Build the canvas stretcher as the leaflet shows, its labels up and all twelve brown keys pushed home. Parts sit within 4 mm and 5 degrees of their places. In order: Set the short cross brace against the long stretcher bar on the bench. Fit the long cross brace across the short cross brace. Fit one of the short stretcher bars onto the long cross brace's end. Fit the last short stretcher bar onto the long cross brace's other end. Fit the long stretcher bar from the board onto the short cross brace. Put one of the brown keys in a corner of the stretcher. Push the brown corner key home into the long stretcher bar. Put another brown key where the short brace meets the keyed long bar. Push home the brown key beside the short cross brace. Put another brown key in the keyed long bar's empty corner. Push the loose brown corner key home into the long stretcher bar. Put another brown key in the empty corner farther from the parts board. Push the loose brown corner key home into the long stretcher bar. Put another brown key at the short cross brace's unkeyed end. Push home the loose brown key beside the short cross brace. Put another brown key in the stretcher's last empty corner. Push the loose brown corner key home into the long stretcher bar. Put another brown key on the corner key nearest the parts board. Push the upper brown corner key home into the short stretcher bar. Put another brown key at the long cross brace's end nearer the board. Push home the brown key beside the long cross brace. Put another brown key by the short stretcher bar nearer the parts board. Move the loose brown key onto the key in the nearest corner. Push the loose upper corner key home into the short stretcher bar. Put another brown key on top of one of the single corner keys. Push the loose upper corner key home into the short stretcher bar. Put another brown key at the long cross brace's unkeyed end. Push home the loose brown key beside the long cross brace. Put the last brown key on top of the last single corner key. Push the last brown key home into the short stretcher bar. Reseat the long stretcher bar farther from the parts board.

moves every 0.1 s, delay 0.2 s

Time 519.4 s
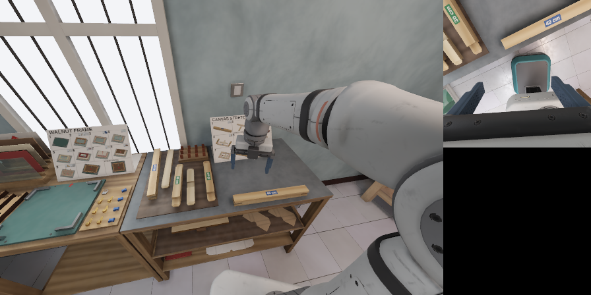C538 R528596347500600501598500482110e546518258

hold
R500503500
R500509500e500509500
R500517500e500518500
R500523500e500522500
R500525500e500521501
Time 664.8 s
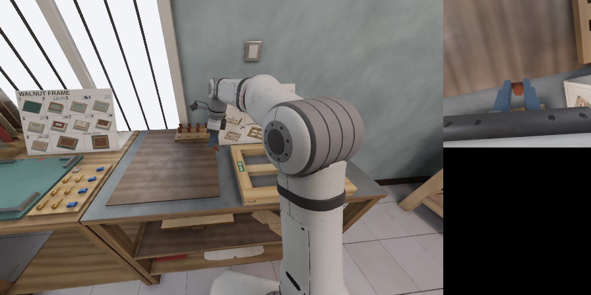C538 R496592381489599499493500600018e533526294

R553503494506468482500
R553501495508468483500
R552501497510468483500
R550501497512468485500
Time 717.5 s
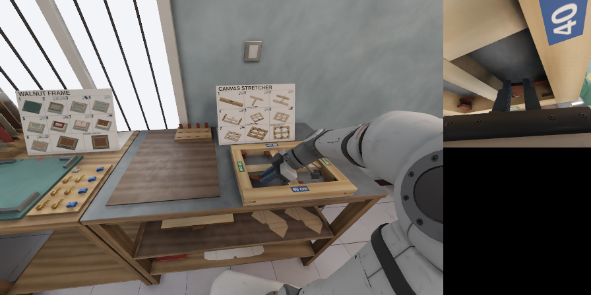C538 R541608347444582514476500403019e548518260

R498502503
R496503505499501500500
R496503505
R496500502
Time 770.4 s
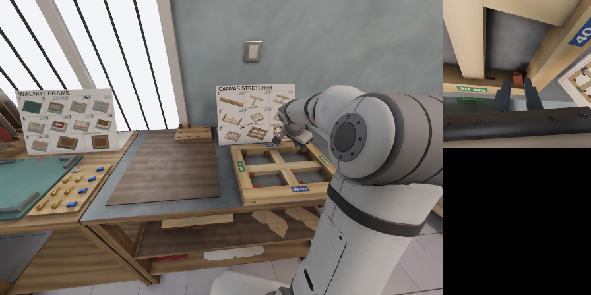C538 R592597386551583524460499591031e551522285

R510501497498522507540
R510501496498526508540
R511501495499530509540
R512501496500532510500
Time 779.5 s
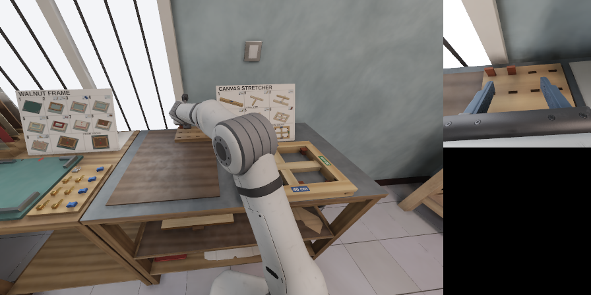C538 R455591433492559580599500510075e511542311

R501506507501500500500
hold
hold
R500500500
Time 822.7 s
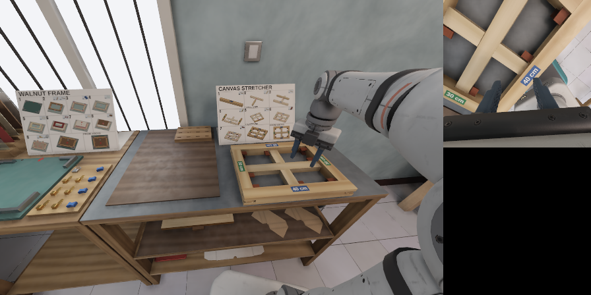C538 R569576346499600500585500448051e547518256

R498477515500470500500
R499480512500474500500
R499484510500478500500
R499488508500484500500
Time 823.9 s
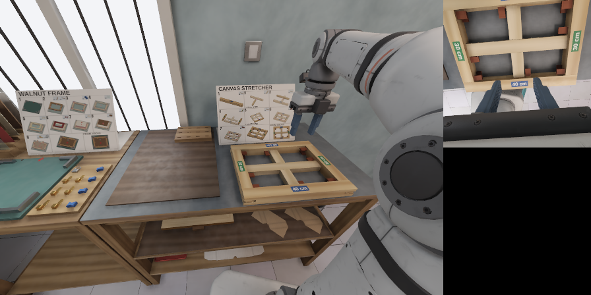C538 R568562355500600499599500510051e549518266

hold
hold
hold
hold
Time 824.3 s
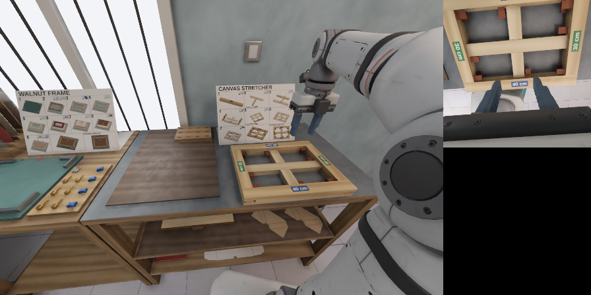C538 R568562355500600499599500510051e549518266

hold
hold
hold
hold
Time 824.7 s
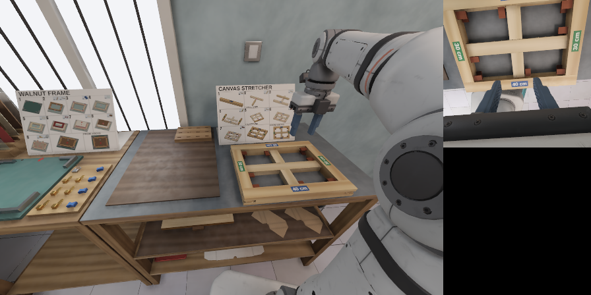C538 R568562355500600499600500510051e549518266

done
